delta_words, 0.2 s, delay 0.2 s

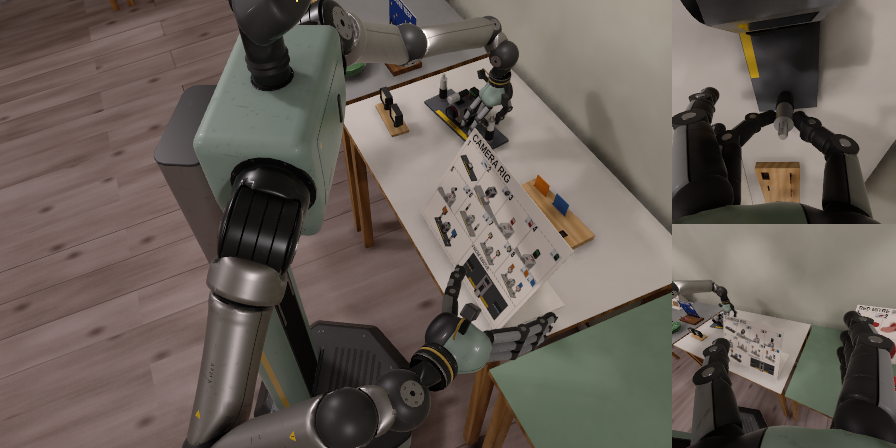R 160 772 426, 68 23 70, 72 0 -69, 126, tips 0 -75 145, 23 74 147, 0 74 147, -23 74 147. L 331 1209 1273, -4 100 -1, 95 4 31, 15, tips 0 18 144, 23 -78 145, 0 -16 145, -23 -80 144. Base. Camera 2082, -9 79 61, 99 11 0

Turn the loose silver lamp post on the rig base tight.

R right 0 tipaway 0 L right 1 near 1 cw 29 close 15t500481492i500500500m500525488r500502500 B500500500
